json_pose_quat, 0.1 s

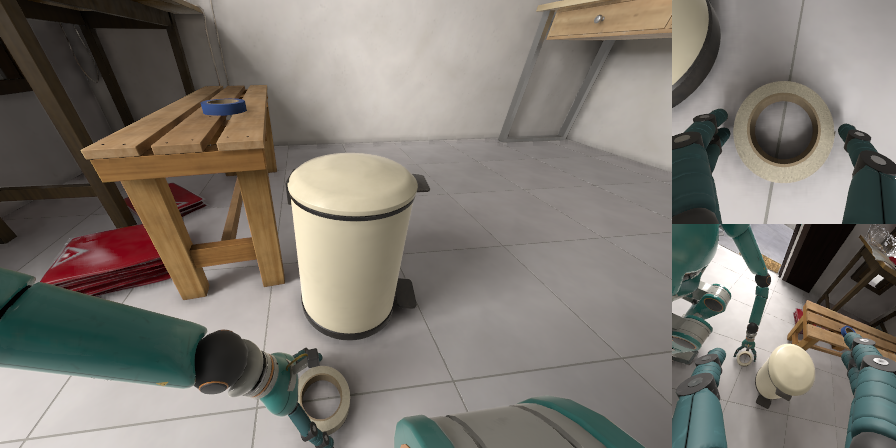R 443 -276 738, 12 82 -55, 90 14 41, 126, tips 0 -75 146, 12 74 147, -12 74 147. L 397 -23 28, 5 -54 -84, -100 -6 -2, 123, tips 0 71 146, 12 -69 147, -12 -69 147. Camera 187 -17 560, 81 -15 -56, -19 -98 0
{"right": {"position": [0.443, -0.276, 0.738], "rotation": [0.206, -0.498, -0.728, -0.425], "gripper": 0.126, "thumb": [0.000, -0.075, 0.146], "index": [0.012, 0.074, 0.147], "middle": [-0.012, 0.074, 0.147]}, "left": {"position": [0.397, -0.023, 0.028], "rotation": [0.187, 0.695, -0.661, 0.213], "gripper": 0.123, "thumb": [0.000, 0.071, 0.146], "index": [0.012, -0.069, 0.147], "middle": [-0.012, -0.069, 0.147]}}

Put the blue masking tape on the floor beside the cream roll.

{"right": {"position": [0.442, -0.276, 0.738]}, "left": {"position": [0.399, -0.021, 0.059], "rotation": [0.186, 0.697, -0.658, 0.214], "gripper": 0.126, "thumb": [0.000, 0.073, 0.146], "index": [0.012, -0.072, 0.147], "middle": [-0.012, -0.072, 0.147]}}
